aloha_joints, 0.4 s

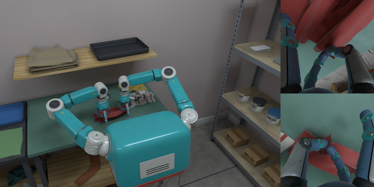R joints 122 32 -90 89 119 -80 -13, 435 2 865, -3 1 -100, -2 100 1, 0, tips 0 -8 120, 75 0 122, 0 5 119, -75 0 122. L joints 101 58 -68 114 -74 94 -10, 417 157 862, 0 0 -100, 2 -100 0, 0, tips 0 6 120, 81 0 120, 0 -7 120, -76 0 122. Torso joints 243. Base. Camera -824 368 1858, 78 -30 -55, -35 -94 0
[1.762, 1.013, -1.194, 1.991, -1.299, 1.637, -0.172, 0.00, 0.000, 0.006, 0.120, 0.081, 0.000, 0.120, 0.000, -0.007, 0.120, -0.076, 0.000, 0.122, 2.135, 0.559, -1.570, 1.559, 2.071, -1.389, -0.228, 0.00, 0.000, -0.008, 0.120, 0.075, 0.000, 0.122, 0.000, 0.005, 0.119, -0.075, 0.000, 0.122, 0.243, 0.000, 0.000, 0.000]

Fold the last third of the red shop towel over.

[1.765, 0.990, -1.197, 1.879, -1.271, 1.677, -0.255, 0.00, 0.000, -0.004, 0.114, 0.085, 0.000, 0.117, 0.000, 0.009, 0.109, -0.076, 0.000, 0.121, 2.132, 0.541, -1.581, 1.463, 2.102, -1.418, -0.307, 0.00, 0.000, 0.001, 0.114, 0.075, 0.000, 0.122, 0.000, -0.010, 0.109, -0.076, 0.000, 0.122, 0.243, 0.000, 0.000, 0.000]
